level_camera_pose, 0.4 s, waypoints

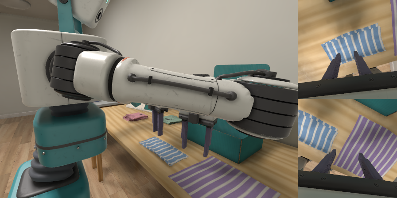R 178 308 542, 0 100 5, 78 4 -63, 76. L 44 317 731, 1 100 1, 40 0 -92, 44. Base. Camera 405, 0 20 98, 100 0 0
R544577385500600505578504437076 L511579433501600501540500408044 B500500500

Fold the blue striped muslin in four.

R548577385498600507569506428080 L515580430500600500555500416050
